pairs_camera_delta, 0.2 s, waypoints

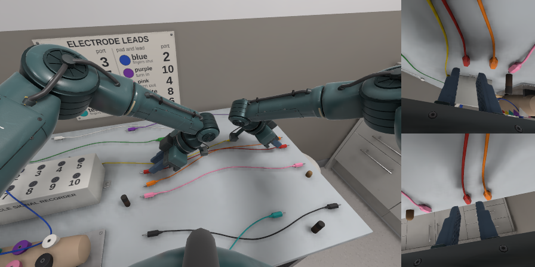R 260 25 632, 70 40 59, -24 -65 72, 25. L -141 96 551, -74 53 42, 6 67 -74, 27. Base. Head 0 42. Camera 485, 0 -74 -67

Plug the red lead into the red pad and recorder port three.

R: position x=+17 y=+5 z=+8 rotation rx=-0.1 ry=+0.2 rz=+0.1 grip=-4 | L: position x=-8 y=+6 z=+10 rotation rx=-0.1 ry=+0.0 rz=+0.0 grip=-4 | base forward=+0 left=+0 turn_left=+0.0
